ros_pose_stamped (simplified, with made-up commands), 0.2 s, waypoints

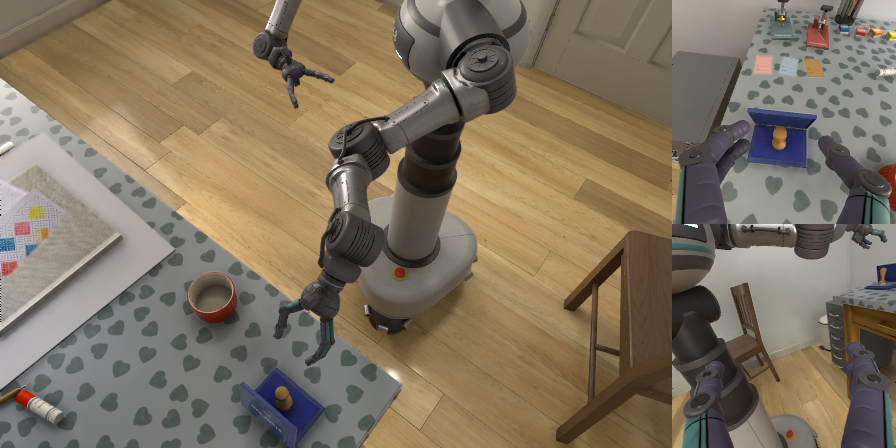R 284 -73 95, -46 88 -7, 88 45 -16, 83, tips 0 -50 96, 8 49 97, -8 49 97. L 386 537 171, 57 55 -62, 69 -72 0, 48, tips 0 30 96, 8 -29 97, -8 -29 97. Camera 375 798 844, -9 -56 -82, -99 16 0
right_pose: {position: {x: 0.2836, y: -0.0729, z: 0.0951}, orientation: {x: -0.428, y: -0.593, z: -0.304, w: 0.611}}
right_gripper: {position: 0.0832}
right_thumb: {thumb_x: 0.0000, thumb_y: -0.0498, thumb_z: 0.0961}
right_index: {index_x: 0.0076, index_y: 0.0490, index_z: 0.0969}
right_middle: {middle_x: -0.0076, middle_y: 0.0490, middle_z: 0.0969}
left_pose: {position: {x: 0.3857, y: 0.5367, z: 0.1713}, orientation: {x: -0.834, y: -0.336, z: -0.406, w: 0.165}}
left_gripper: {position: 0.0485}
left_thumb: {thumb_x: 0.0000, thumb_y: 0.0305, thumb_z: 0.0959}
left_index: {index_x: 0.0076, index_y: -0.0293, index_z: 0.0968}
left_middle: {middle_x: -0.0076, middle_y: -0.0293, middle_z: 0.0968}

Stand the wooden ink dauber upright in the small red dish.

right_pose: {position: {x: 0.2839, y: -0.0729, z: 0.0778}, orientation: {x: -0.428, y: -0.593, z: -0.304, w: 0.610}}
left_pose: {position: {x: 0.3860, y: 0.5367, z: 0.1539}, orientation: {x: -0.834, y: -0.335, z: -0.406, w: 0.165}}
left_gripper: {position: 0.0481}
left_thumb: {thumb_x: 0.0000, thumb_y: 0.0296, thumb_z: 0.0957}
left_index: {index_x: 0.0076, index_y: -0.0292, index_z: 0.0967}
left_middle: {middle_x: -0.0076, middle_y: -0.0292, middle_z: 0.0967}
